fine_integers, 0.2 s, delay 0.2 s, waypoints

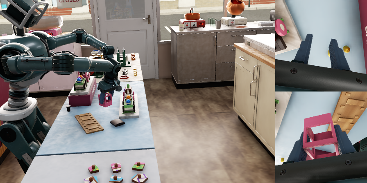R 447 -114 957, -27 26 -92, -70 -71 1, 47. L 446 223 944, -5 -13 -99, -86 51 -2, 33. Base. Camera 591 -1632 1508, 2 95 -32, 100 -3 -5
44720,-11364,95691,-27302,11185,5423,4732,44587,22261,94427,14980,-26325,1296,3319,0,0,0

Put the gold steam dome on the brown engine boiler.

50128,-1653,97842,-24787,15067,4867,4378,40319,30130,91849,11897,-27101,1187,3319,-53,-15,1
